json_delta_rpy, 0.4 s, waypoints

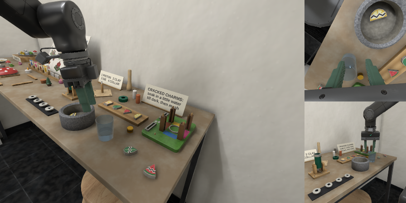R 414 35 905, 8 -16 -98, 77 64 -4, 41. Base. Camera 192 -328 1114, 77 48 -43, 56 -82 9

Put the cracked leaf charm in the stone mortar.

{"arm": {"position": {"x": 2.1, "y": -128.7, "z": -21.8}, "rotation": {"roll": -11.0, "pitch": -10.8, "yaw": -12.5}}, "base": {"forward": -0.2, "left": 0.2, "turn_left": 0.0}}
